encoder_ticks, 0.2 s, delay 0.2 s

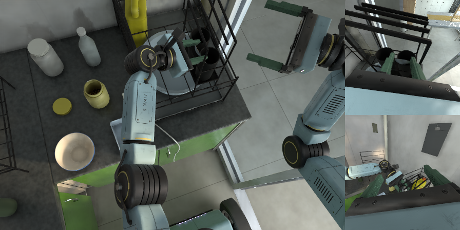R joints 51 6 9 109 59 -86 141, 548 -153 1371, 64 76 -7, 73 -59 34, 110. L joints 75 -5 -35 28 -90 65 -80, 657 -82 1171, 18 -89 -42, -97 -10 -21, 42. Torso joints 400. Camera 287 173 1824, 29 -16 -94, -33 -94 6
2624,2113,2146,3283,2720,1070,3653,110,2899,1989,1651,2371,1023,2792,1138,42,400

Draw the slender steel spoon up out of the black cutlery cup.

2624,2113,2146,3283,2720,1070,3653,110,2899,1989,1651,2371,1023,2792,1138,0,400
